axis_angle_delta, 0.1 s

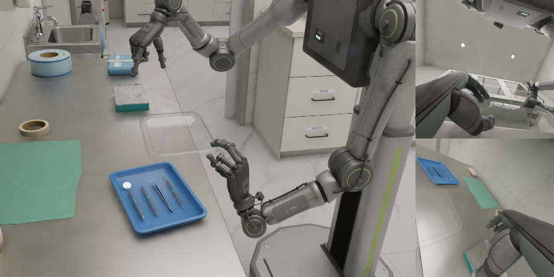R 665 -270 154, 0 0 -100, 82 58 0, 84, tips 18 -13 147, 18 124 148, 7 52 89, -12 48 79, -26 46 71. L 505 93 12, 62 -69 36, 21 -29 -93, 40, tips 18 -27 148, 28 -84 149, 7 -85 149, -12 -47 79, -25 -46 71. Camera 791 1208 666, -20 -86 -47, -98 21 3

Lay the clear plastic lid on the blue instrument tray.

right position: 0.0 0.0 0.0; thumb: 0.0 0.0 0.0; index: 0.0 -0.1 0.0; middle: 0.0 0.0 0.0; ring: 0.0 0.0 0.0; little: 0.1 0.0 0.0
left position: -0.1 0.0 0.2; gripper: 3.3; thumb: 0.0 -0.3 0.0; index: 0.0 0.5 0.0; middle: 0.0 0.5 0.0; ring: 0.0 0.0 0.0; little: 0.0 0.0 0.0
